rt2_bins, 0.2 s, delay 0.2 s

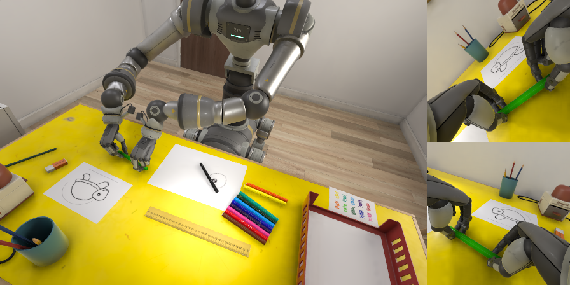R 660 -249 751, 1 44 -90, 100 -6 -2, 2, tips 14 25 104, 14 43 104, 5 37 55, -8 34 50, -18 33 46. L 671 -158 752, 1 0 -100, -100 9 -1, 5, tips 11 -30 104, 20 -47 105, 4 -49 104, -8 -36 47, -19 -35 42. Camera 1059 207 1330, -71 -21 -67, -36 93 9

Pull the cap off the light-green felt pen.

0 127 119 127 128 128 128 255 128 128 128 128 128 128 128 128 128 128 128 128 128 128 128 128 128 128 128 128 128 255 128 128 128 128 128 128 128 128 128 128 128 128 128 128 128
